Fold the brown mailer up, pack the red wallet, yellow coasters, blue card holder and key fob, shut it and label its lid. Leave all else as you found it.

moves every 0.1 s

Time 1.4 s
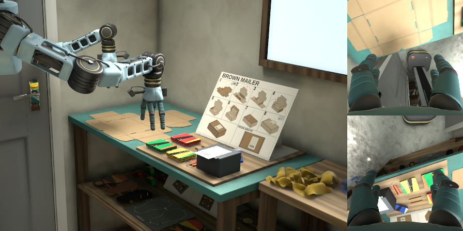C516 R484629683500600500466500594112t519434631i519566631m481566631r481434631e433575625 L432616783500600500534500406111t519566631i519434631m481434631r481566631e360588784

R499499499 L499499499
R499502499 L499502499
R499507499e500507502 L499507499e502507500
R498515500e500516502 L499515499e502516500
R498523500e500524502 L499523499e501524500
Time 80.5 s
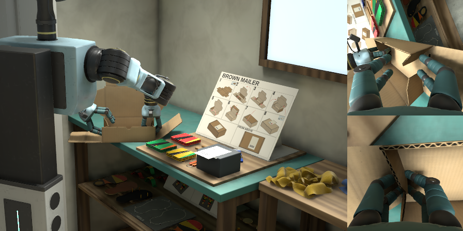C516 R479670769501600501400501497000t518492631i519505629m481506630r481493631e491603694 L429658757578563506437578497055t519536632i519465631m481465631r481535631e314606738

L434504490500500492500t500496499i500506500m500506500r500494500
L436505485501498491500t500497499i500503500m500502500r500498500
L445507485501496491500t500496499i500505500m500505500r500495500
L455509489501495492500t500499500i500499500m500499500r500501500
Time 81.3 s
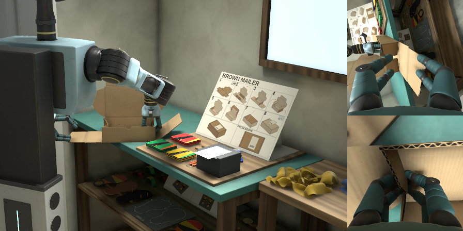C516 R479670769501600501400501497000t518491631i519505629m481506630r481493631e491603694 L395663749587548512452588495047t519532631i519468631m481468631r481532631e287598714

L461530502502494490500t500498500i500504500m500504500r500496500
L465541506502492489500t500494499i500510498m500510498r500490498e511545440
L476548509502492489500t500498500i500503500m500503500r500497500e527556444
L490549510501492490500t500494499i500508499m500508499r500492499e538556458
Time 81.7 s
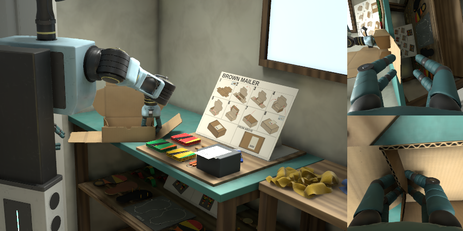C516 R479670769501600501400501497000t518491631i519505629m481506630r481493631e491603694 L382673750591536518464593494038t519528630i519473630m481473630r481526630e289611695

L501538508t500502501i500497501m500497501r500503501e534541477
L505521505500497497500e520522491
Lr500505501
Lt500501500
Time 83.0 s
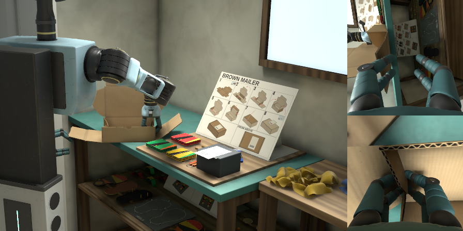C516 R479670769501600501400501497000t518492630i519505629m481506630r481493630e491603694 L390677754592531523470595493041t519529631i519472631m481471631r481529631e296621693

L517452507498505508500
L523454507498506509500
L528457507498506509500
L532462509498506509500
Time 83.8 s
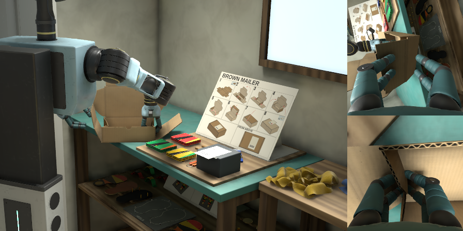C516 R479670769501600501400501497000t518492630i519505629m481506630r481493630e491603694 L411651759586550510450587495040t519529631i519472631m481471631r481529631e296600727

R498512499 L535492510499502514500i500497501
R498510499 L526496510499501517500i500497501
R498507499 L518498509499501520500i500497501m500499500
R498504499 L515500509498501521500
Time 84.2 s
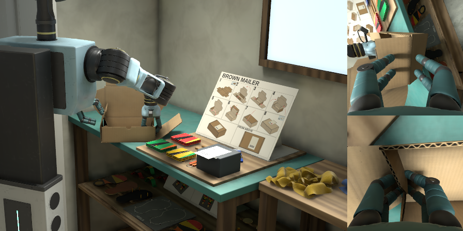C516 R479670769501600501400501497000t518492630i519505629m481506630r481493630e491603694 L421649762575566506435575495041t519529631i519471631m481471631r481529631e308604735

R498501499 L514502508498501522500t500501500i500496501m500498500r500501500
R498499498 L514506509498501522500t500502500i500495500m500498500r500502500
R498498498 L515509509499501522500m500498500
L513513509499501519500t500501500i500496500m500499500
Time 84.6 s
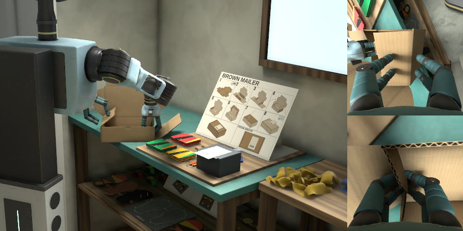C516 R478669769501600500400501497000t518492630i519505629m481506630r481493630e491604694 L426651766556583504417556495046t519531631i519468631m481470631r481530631e321604743

L511516508500501516500
L507514505500500510500i500500501
L503509502i500502500
L501504500500500502500i500503500
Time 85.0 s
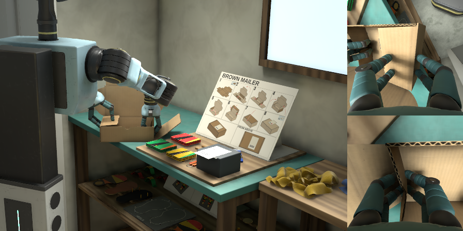C516 R478669769500600500400500497000t518492630i519505629m481506630r481493630e492603693 L428656768543590503410544495048t519531631i519467632m481469631r481531631e331604746

hold
L500501499i500503500
hold
L500503501500501503500t500497500i500505499m500504500r500495499
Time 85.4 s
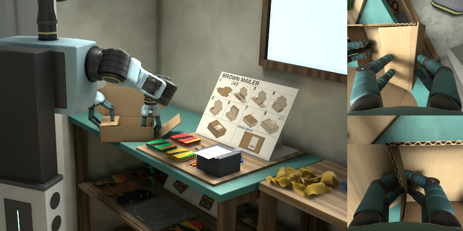C516 R478669768500600500400500497000t518492630i519505629m481506630r481493630e492603693 L429656768543590503410543495047t519531631i519468631m481469631r481531631e331604746

L500507503500503507500t500494499i500509498m500509499r500490498
L500512504500504512500
L501516505500506517500t500494499i500507499m500509499r500491499
L502518504500505520500t500495499i500505499
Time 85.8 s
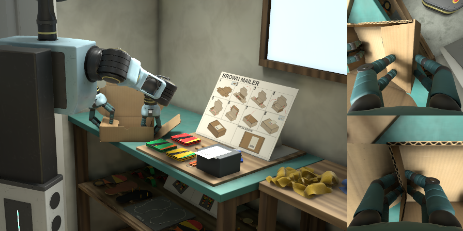C516 R478669768500600500400500497000t519492630i519505629m481506630r481493631e492603693 L428659770531595501405531499036t519526630i519474630m481475630r481526630e338603748

L502518502500503520500i500504500r500493499
L501517499500501517500
L499514498500500512500r500493499
L498511497500500508500t500498500i500503500m500503499r500492499
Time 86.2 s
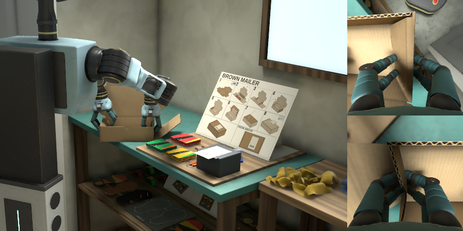C516 R478669768500600500400500497000t519492630i519505629m481506630r481493631e492603693 L428665770511599500401511501030t519524630i519477630m481478630r481524630e349602748

L497508497t500497500i500504499m500505499r500491498
L496505497500500499500t500497499i500507498m500506498
L495503497500501493500t500494499i500511497m500510497r500488497
L494501498500501488500t500492498i500512497m500511497r500486496
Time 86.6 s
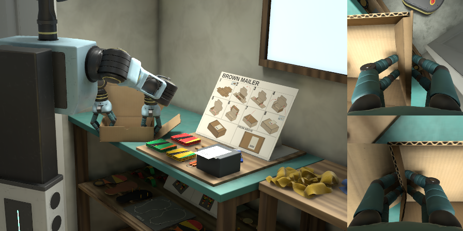C516 R478669768500600500400500497000t519492630i519505629m481506630r481493631e492603693 L427666770510600500401510501023t519520629i519481629m481482629r481520629e348602748

L493500498499501484500t500492499i500512497m500511497r500486496
L493499498499500481500i500513496m500512496r500486495
L493498498499500480500t500494498i500515495m500514495r500485495
L494498499500500487500i500517493m500516494r500485495
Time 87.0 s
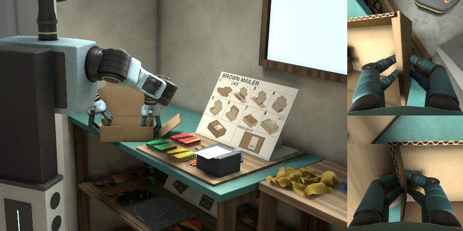C516 R478669768500600500400500497000t519492630i519505629m481506630r481493630e492603693 L426666769527596500404527501018t519516629i519481630m481483629r481517629e336605746

L497499499500500498500t500494498i500518493m500517493r500484495
L500500499500500508500t500494498i500520492m500519492r500484494e514494505
L502501498500501513500t500493498i500521491m500520491r500483494
L502502498500501514500t500492497i500521490m500521490r500481492
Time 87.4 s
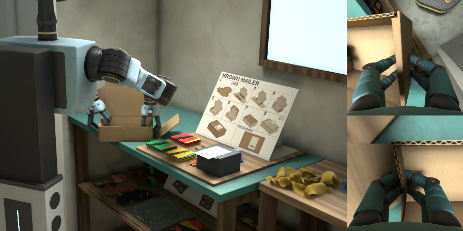C516 R478669768500600500400500497000t518493630i519505629m481506630r481493630e492603693 L425666770526596500404526501017t519516629i519482630m481484630r481517629e338604747

L501504498500501512500t500490496i500521490r500479491
L500506498500500509500i500522490m500521490r500477490
L500508498500500506500t500488495i500522490m500521490r500476489
L499509498500500505500i500522489m500522489r500475488
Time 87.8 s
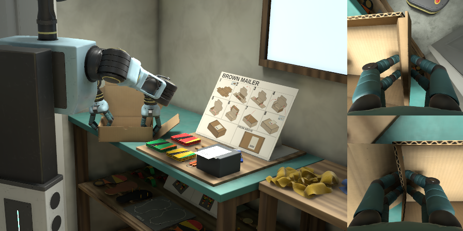C516 R478669768500600500400500497000t518493630i519505629m481506630r481493630e491603693 L425666769515599501401515501016t519516629i519484629m481485628r481518630e344603748

L499511498500501505500t500486494i500523489r500473487
L499513498500501506500t500485493i500524488m500523488r500473486
L499514498500501507500t500484493i500525488m500524488r500472485
L499516498499500507500m500525488r500470485
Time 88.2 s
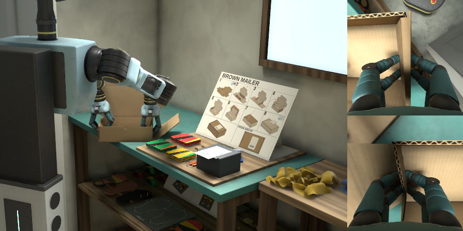C516 R478669768500600500400500497000t518493630i519505629m481506630r481493630e491603694 L425667769510600501400510502016t519516629i519484628m481486628r481518630e347602748

L499517498499500507500
hold
hold
hold
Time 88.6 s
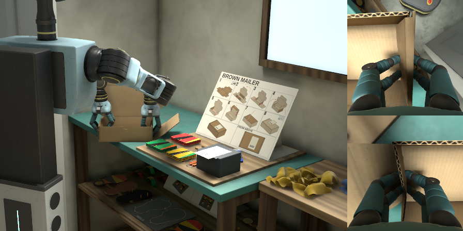C516 R478669768500600500400500497000t518493630i519505629m481506630r481493630e491603694 L426667769505600501400505501015t519517629i519485627m481487627r481519630e350602748

L498518498
L498519498
L498520498
L498521498
L498522498
hold
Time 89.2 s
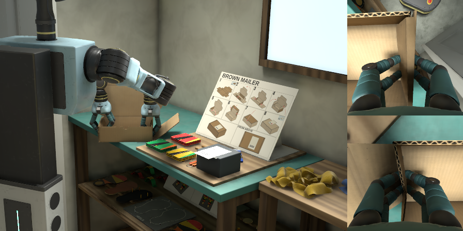C516 R478669768500600501400500497000t518493630i519505629m481506630r481493630e491603694 L426667769505600501400505501015t519518629i519486627m481487626r481519630e351602748

R501501501 L501501501500500500500
hold
hold
L500503500t500482492i500521490m500520490r500469484
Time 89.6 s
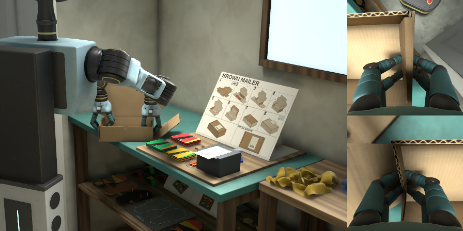C516 R478669769500600500400500497000t518492630i519505629m481506630r481493630e491603694 L426667770505600501400505501010t519516629i519490626m481491626r481517630e350602748

R499500499 Li500518492m500517491
Lt500488495m500514492r500475486
hold
hold
R498500499
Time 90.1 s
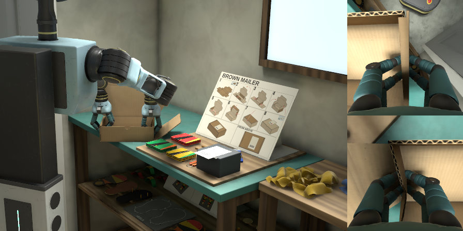C516 R479669769500600500400500497000t519492630i519505629m481506630r481493631e491603694 L426667770505600501400505501003t519512628i519492626m481494625r481514629e350602748

R497500498 L501500499t500489495i500515492m500514492r500476487
Lt500493497i500509496m500508496r500482491
Lt500497499i500504499m500504499r500487495
Lt500499500i500501500m500501500r500491496
Lt500500501i500499501m500499501r500493498
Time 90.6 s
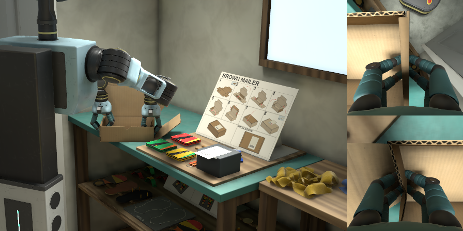C516 R478669768500600500400500497000t519492630i519505629m481506630r481493631e492603693 L426667770505600501400505501005t519513628i519492626m481493626r481514629e350602748

L500500499t500501500i500498501m500498501r500495498
Lt500501500i500497501m500497501r500496498
R498500499 Lt500502500i500497501m500497501r500497499
Rt500522488i501470479 Lt500496500i500503500m500502500r500493498
Lt500494499i500505499m500505499r500489497
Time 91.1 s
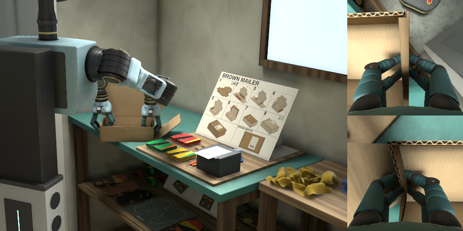C516 R479669768500600500400500497000t519492630i519505629m481506630r481493631e492603693 L426667770505600501400505501009t519515629i519489628m481490628r481515629e350602748

Lt500493499i500507498m500508498r500487496
R498502499 L500499499500501499500t500496499i500504499m500504499r500490497
R498504499 L500498499499502497500t500502500i500497501m500497501r500498499
R498507499 L500497498499503495500t500509502i500489503m500488503r500507502
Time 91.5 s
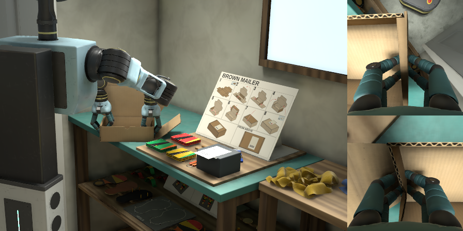C516 R478669768500600500400500497000t518492630i519505629m481506630r481493631e491603693 L426667770506600501400506502007t519513629i519490628m481491628r481514629e350602748

R498510499 L500496498499503494500t500507502i500491503m500489503r500506502
R498511499 L499491499499503494500t500509501i500488502m500487502r500510501
Ri500471480 L498485501499503495500t500503501i500495501m500494501r500505501
R499511499 L499473501499502496500t500502500i500496500r500503500
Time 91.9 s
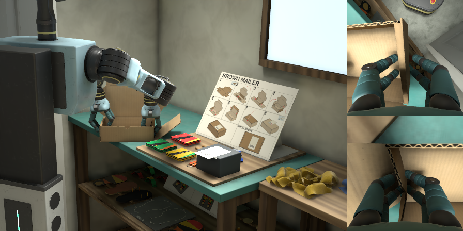C516 R478670768500600501400500497000t518492630i519505629m481506630r481493630e491604694 L426664769512599500401512505026t519522631i519479631m481479631r481521631e346602748

L498461500500500497500t500498500i500501500m500501500r500498500
L494459497500498493500i500504499m500504499r500495499
L488465495501495487500t500499500i500501500m500501500r500498500
L482475497501493482500t500496499i500506498m500506498r500493498
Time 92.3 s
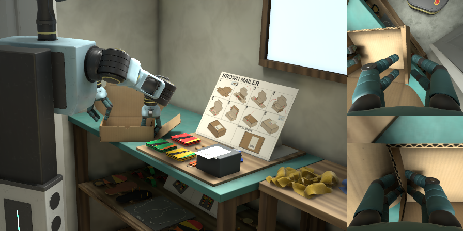C516 R478670768500600501400500497000t518492630i519505629m481506630r481493630e491604694 L424650768521598501402521504024t519521631i519480631m481480631r481520631e338599749

R498511499 L477481501501492480500t500499500i500500501m500500501r500499500
L475487507502492479500t500496501i500503501m500503501r500497501
L474490512502492478500t500501501i500499501m500499501r500500501e444497480
L473492516502492478500t500493498i500511497m500511497r500489497
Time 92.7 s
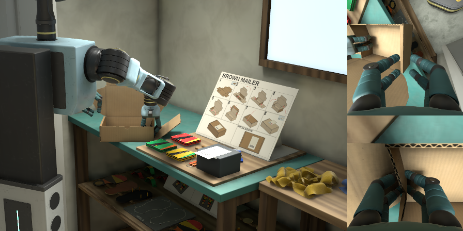C516 R478670768500600501400500497000t518492630i519505629m481506630r481493630e491604694 L416644770545589507411545496020t519518631i519482631m481482631r481517631e319599744

L473493518502492478500t500494500i500505500m500505500r500495500
L474494519502492478500t500496500i500504500r500496500
L476495520502492477500t500497501i500502501m500502501r500498501
L482498522502492478500t500496501i500504501m500504501r500496501
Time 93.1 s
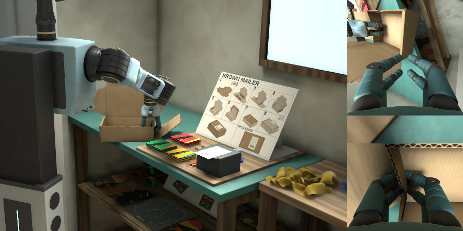C516 R478670768501600501400501497000t518492630i519505629m481506630r481493630e491603694 L407642776566574514427568489009t519513631i519487631m481487631r481511631e303597735

L490502524502492479500t500495500
L506504521502494483500t500494500i500505500m500505500r500495500
L522504514501496489500t500495500i500505500m500506500r500495500
L529503499501500494500t500496499i500506498m500506498r500494498
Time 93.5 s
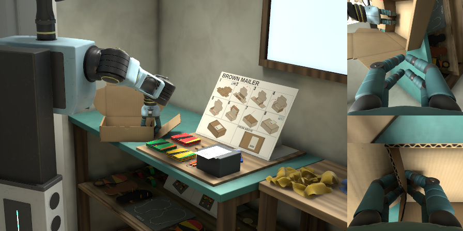C516 R478670768501600501400501497000t518492630i519505629m481506630r481493630e491603694 L408642784579558521444582486000t519506632i519492631m481492631r481507631e300599732

L526502484500505497500t500489494i500517491m500517491r500483491
L521501472501510497500t500489495i500516492m500516492r500483492
L519501466501514496500t500497499i500506498m500506498r500494498
L525501471501516495500i500505498m500505498
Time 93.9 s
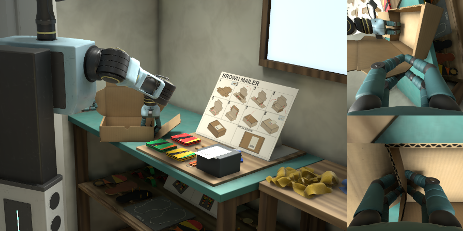C516 R478670768501600501400501497000t518492630i519505629m481506630r481493630e491603694 L416642776583554514447584492000t519505631i519494631m481494631r481506631e303602733

L534501483500516495500m500504498r500495498
L542502498499513497500r500494497
L547503510t500497499i500505498m500499501
L546505515m500496503
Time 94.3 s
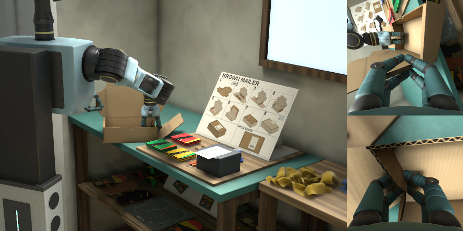C516 R479670768502600501400502497000t519489631i519503629m481505629r481492631e491603694 L424641775586551505449586501000t519505631i519492631m481503625r481512632e311606736

L541506515t500492495i500514493m500501500r500481492e538509514
L534506512t499493496i500514493m500500501r500480493
L529506511t499496498i500511496m500497504r500483496
L521504511m500498503
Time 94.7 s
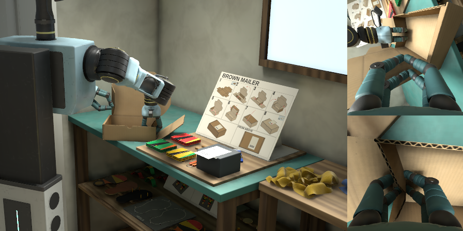C516 R479670769501600501400501498000t519491631i519503629m481504629r481490631e491603694 L434642780586551503449586501000t519504630i519492631m481502626r481511632e322608741

L508500509t500495498i500511496m500501501r500484494
Lt500494498i500513495m500504499r500483493
Lt500493497i500514494m500506498r500482492
Lt500492496i500515493m500507497r500481491
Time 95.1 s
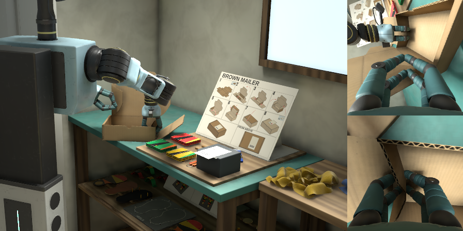C516 R479670769501600501400501498000t519491631i519504629m481504629r481490631e491603694 L436642782586550501450586500000t519505631i519493631m481500628r481510633e325609741

Lt500491495i500516492m500509496r500480490
Lt500495497i500510495m500503498r500486493
Lt500498499i500505498m500498501r500491496
Lt500498499
Lt500498499i500504497r500492496
Lt500498499m500498500
hold
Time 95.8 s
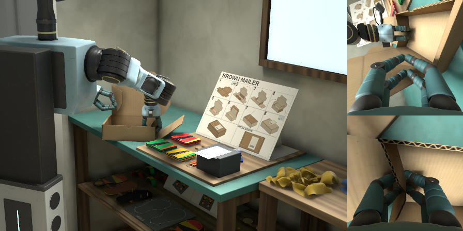C516 R479670769501600501400501498000t519491631i519504629m481504629r481490631e491603694 L436642782587550501450587500000t519505631i519493631m481498628r481509632e325609741

L498500496
L493500489m500499501r500493497
L486501479
L479501471
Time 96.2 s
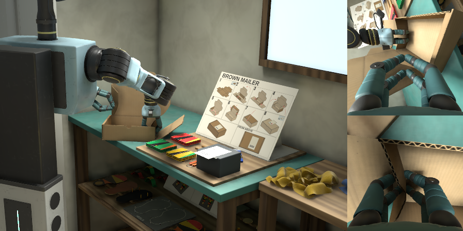C516 R479670769501600501400501498000t519491631i519504629m481504629r481490631e491603694 L433642778587550501450587500000t519505630i519493631m481496629r481508632e321608740

L472501467500499500500t500499499i500504498
L466501469m500501499
L469502475500498504500t500500499i500503498m500500499r500496498
L478503482501497510500t500503500i500499500m500496500r500501499
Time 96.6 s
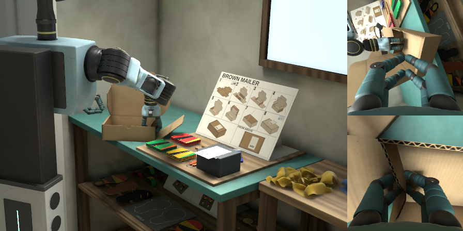C516 R479670769501600501400501498000t519491631i519504629m481504629r481490631e491603694 L424642768586551503449586499000t519506630i519493630m481494629r481507631e308605734

L490504488503497515500t500507501i500494501m500492501r500506500
L499505493504497519500t500507501i500494501m500492501r500507501
L504506496505498522500t500506501i500494501m500493501r500507501
L506506498505498523500t500504500i500495500r500505500
